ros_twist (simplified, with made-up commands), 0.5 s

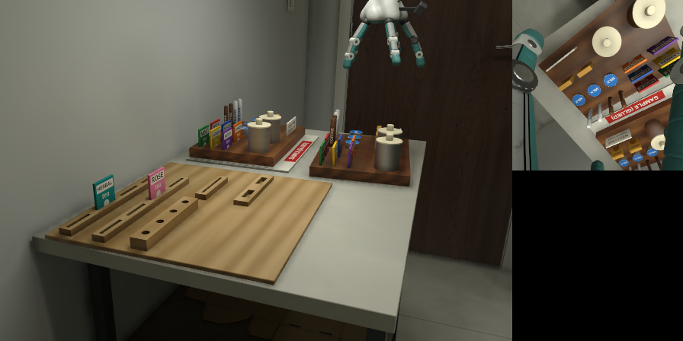R 430 -324 1049, -3 -2 -100, 100 9 -3, 158, tips 0 -90 147, 112 -36 130, 53 73 147, -53 73 147, -113 -37 129. Base. Camera 292 881 1174, 33 -88 -33, -93 -36 1

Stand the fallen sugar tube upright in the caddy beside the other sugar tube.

finished: true
